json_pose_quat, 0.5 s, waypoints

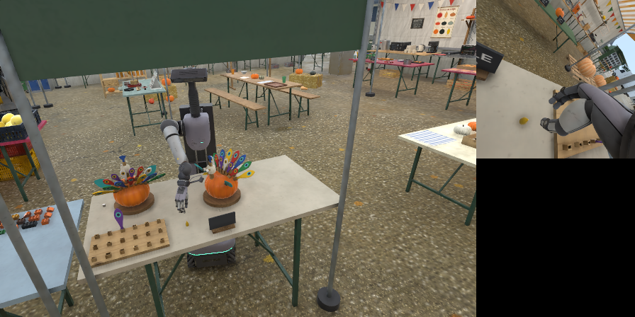R 661 -71 112, -1 0 -100, 94 -34 -1, 28, tips 12 19 104, 20 60 105, 5 59 105, -9 34 55. Base. Camera 1842 119 936, -90 7 -43, 10 99 -5
{"arm": {"position": [0.661, -0.071, 0.112], "rotation": [0.001, -0.817, -0.577, 0.002], "gripper": 0.028, "thumb": [0.012, 0.019, 0.104], "index": [0.020, 0.060, 0.105], "middle": [0.005, 0.059, 0.105], "ring": [-0.009, 0.034, 0.055]}, "base": [0.000, 0.000, 0.000]}

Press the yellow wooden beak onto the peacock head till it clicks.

{"arm": {"position": [0.657, -0.072, 0.049], "rotation": [-0.003, -0.817, -0.577, -0.001], "gripper": 0.027, "index": [0.020, 0.059, 0.106], "ring": [-0.008, 0.034, 0.055]}}
